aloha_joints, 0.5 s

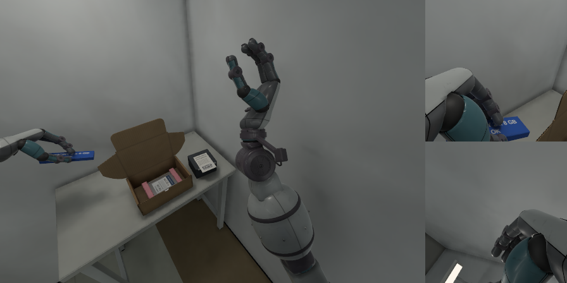R joints 25 13 -13 135 89 22 23, 547 -163 612, 32 51 80, 56 -78 27, 46, tips 21 25 153, 30 91 155, 6 92 154. L joints 59 81 -49 107 90 -34 35, 686 408 286, 13 -56 -82, -99 -10 -9, 25, tips 22 -36 153, 30 -70 151, 5 -92 156. Torso joints 526. Base. Camera 163 -17 710, 75 -15 -65, -20 -98 0
[1.028, 1.413, -0.855, 1.861, 1.569, -0.589, 0.616, 0.21, 0.022, -0.036, 0.153, 0.030, -0.070, 0.151, 0.005, -0.092, 0.156, 0.435, 0.235, -0.219, 2.363, 1.547, 0.384, 0.401, 0.39, 0.021, 0.025, 0.153, 0.030, 0.091, 0.155, 0.006, 0.092, 0.154, 0.526, 0.000, 0.000, 0.000]

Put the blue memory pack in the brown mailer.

[0.945, 1.437, -0.861, 2.190, 0.805, -0.576, 1.490, 0.08, 0.021, -0.052, 0.148, 0.030, -0.071, 0.151, 0.007, -0.075, 0.151, 0.436, 0.235, -0.219, 2.363, 1.551, 0.383, 0.397, 0.38, 0.021, 0.025, 0.153, 0.030, 0.091, 0.155, 0.006, 0.092, 0.154, 0.526, 0.000, 0.000, 0.000]
